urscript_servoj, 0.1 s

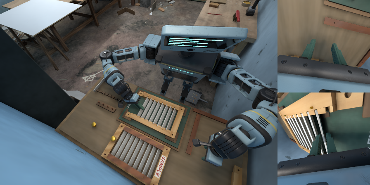R joints 120 61 -86 115 -66 59 51, 478 -161 912, 3 65 -76, -4 -76 -65, 16. L joints 147 31 -106 69 -70 95 -57, 617 243 1006, 1 0 -100, -100 5 -1, 45. Torso joints 330. Base. Camera 811 25 1675, -48 -28 -83, -42 91 -6
servoj([2.0961, 1.0577, -1.4987, 2.0032, -1.1461, 1.0308, 0.8850]) # right
rq_move(218) # right
servoj([2.5602, 0.5459, -1.8475, 1.2112, -1.2207, 1.6516, -0.9961]) # left
rq_move(150) # left
set_torso([0.330])
set_base([0.000, 0.000, 0.0000])

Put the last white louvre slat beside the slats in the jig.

servoj([2.1077, 1.0764, -1.4832, 1.9990, -1.1223, 1.0585, 0.8710]) # right
servoj([2.5607, 0.5461, -1.8474, 1.2124, -1.2206, 1.6516, -0.9951]) # left
set_base([0.000, 0.000, -0.0002])
